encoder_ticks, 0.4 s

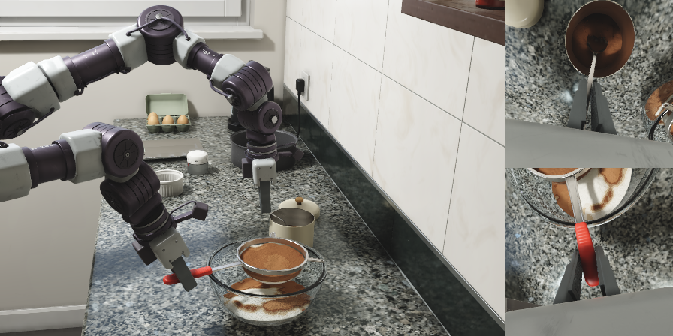R joints 94 -15 -90 68 -66 -4 -72, 512 254 84, 17 39 -91, 91 -42 0, 22. L joints -40 120 13 83 -59 22 -35, 450 587 82, 6 6 -100, 65 -76 -1, 9. Torso joints 737. Camera 1146 -459 669, -54 76 -36, 81 58 2
3112,1872,1019,2820,1298,2001,1228,22,1590,3418,2198,2987,1379,2301,1650,9,737

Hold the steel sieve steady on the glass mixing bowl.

3112,1872,1019,2819,1299,2001,1227,0,1735,3315,2153,3180,1387,2036,1716,0,737
